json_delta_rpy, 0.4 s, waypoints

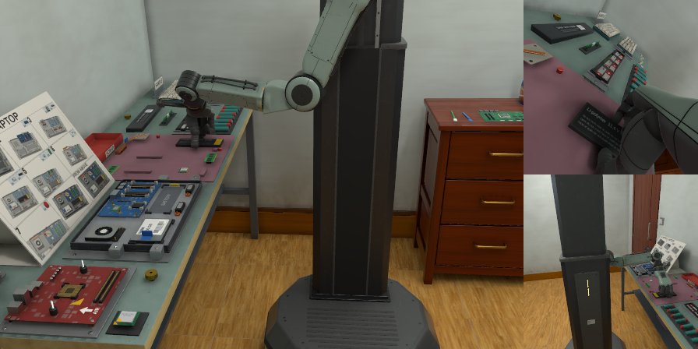R -135 -503 3, -1 -1 -100, -100 1 1, 32, tips 22 21 133, 21 92 134, 8 53 87, -13 49 78. Base. Camera 1442 -106 618, -90 -11 -41, -11 99 -4

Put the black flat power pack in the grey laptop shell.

{"arm": {"position": {"x": -0.1, "y": 0.0, "z": 9.8}, "rotation": {"roll": 0.6, "pitch": -0.4, "yaw": 0.0}, "grip": 0.14, "thumb": {"thumb_x": -0.2, "thumb_y": 10.2, "thumb_z": -2.0}, "index": {"index_x": 2.0, "index_y": -11.3, "index_z": -3.1}, "middle": {"middle_x": 0.0, "middle_y": 0.0, "middle_z": -6.6}, "ring": {"ring_x": 0.0, "ring_y": -0.2, "ring_z": -4.3}}, "base": {"forward": -0.2, "left": 0.0, "turn_left": 0.0}}
